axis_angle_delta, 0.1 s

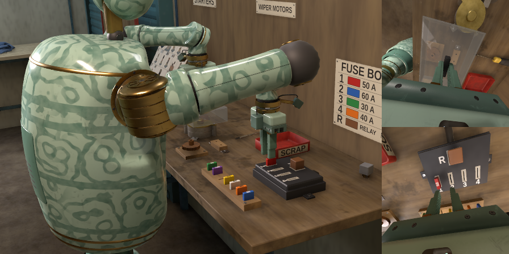R 468 -14 939, 0 0 -100, 0 -100 0, 24. L 409 319 1019, 0 0 -100, 100 0 0, 11. Base. Camera -183 -1094 1444, 35 88 -32, 92 -38 -5

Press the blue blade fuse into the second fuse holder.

right position: -3.8 -3.3 0.4; rotation: -0.07 0.99 -0.11 0.2
left position: 0.0 -0.1 0.1; rotation: 0.99 -0.15 0.01 0.1; gripper: 0.0
base: 0.0 0.0 0.0
